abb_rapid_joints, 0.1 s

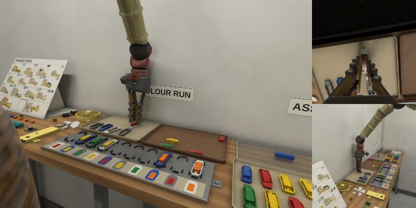R joints -7 45 25 71 6 38 9, 710 98 40, 1 6 -100, -12 -99 -6, 12. Torso joints 288. Base. Camera 85 -257 267, 90 38 -22, 40 -92 4
MoveAbsJ [-6.7,44.8,25.2,70.6,5.7,38.3,9.1], vmax, fine, tool0;
g_MoveTo 11.8;
Set_torso [288.2];
Set_base [0.0,0.0,0.0];

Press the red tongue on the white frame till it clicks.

g_MoveTo 5.0;
